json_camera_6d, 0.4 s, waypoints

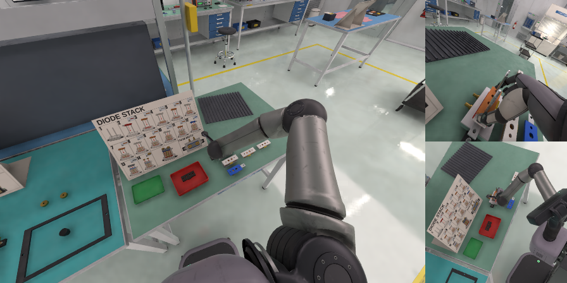R 53 23 753, -22 24 94, 87 -40 31, 42, tips 13 2 105, 13 75 105, 6 38 53, -9 36 47. Base. Head -18 52. Camera 673, 0 -61 -79
{"arm": {"position": [0.053, 0.023, 0.753], "rotation": [-0.450, -0.885, 0.124, 0.865, -0.397, 0.307], "gripper": 0.042, "thumb": [0.013, 0.002, 0.105], "index": [0.013, 0.075, 0.105], "middle": [0.006, 0.038, 0.053], "ring": [-0.009, 0.036, 0.047]}, "base": [0.000, 0.000, 0.000], "head": [-0.315, 0.908]}

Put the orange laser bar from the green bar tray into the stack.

{"arm": {"position": [0.053, 0.027, 0.758], "rotation": [-0.450, -0.885, 0.124, 0.865, -0.397, 0.307], "gripper": 0.027, "thumb": [0.013, 0.021, 0.104], "index": [0.014, 0.055, 0.105], "middle": [0.006, 0.038, 0.053], "ring": [-0.009, 0.037, 0.047]}, "base": [0.000, 0.000, 0.000], "head": [-0.314, 0.905]}
